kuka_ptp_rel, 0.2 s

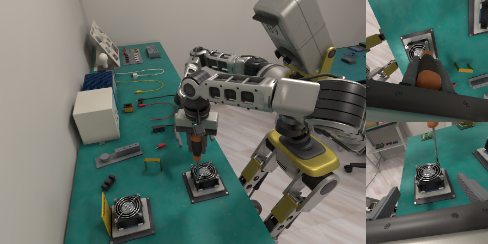R joints 87 68 -103 121 -33 29 -75, 382 -81 125, 11 92 -38, 99 -12 0, 110. L joints 130 16 -117 88 -50 81 116, 436 48 218, 0 1 -100, 83 -55 -1, 29. Torso joints 367. Base. Camera 649 517 694, -28 -76 -59, -93 37 -3

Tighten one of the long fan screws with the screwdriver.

L: PTP_REL {A1 -2.89, A2 1.48, A3 4.10, A4 0.23, A5 -3.35, A6 2.25, A7 -20.55}
L: GRIP(0.3)
